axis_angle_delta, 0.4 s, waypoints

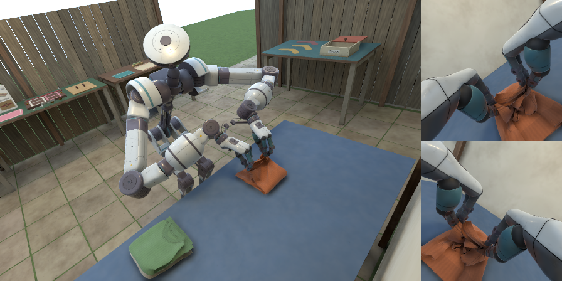R 700 -48 101, 33 7 -94, 94 10 33, 0, tips 22 44 154, 33 63 155, 5 64 155. L 712 75 102, 32 -11 -94, -91 24 -33, 0, tips 20 -45 153, 28 -63 155, 6 -62 154. Base. Camera 1247 -669 828, -66 51 -56, 68 72 -15

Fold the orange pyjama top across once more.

right position: -1.2 0.1 -3.4; rotation: -0.13 -0.99 -0.04 2.2; thumb: 0.3 3.3 -1.3; index: -0.5 -2.1 -0.9; middle: 0.1 -0.9 -0.5
left position: -1.2 0.1 -3.5; rotation: -0.08 -1.00 0.04 2.6; thumb: 0.4 -3.0 -1.2; index: 0.1 2.2 -0.9; middle: 0.1 0.8 -0.4
base: 0.0 0.0 0.0
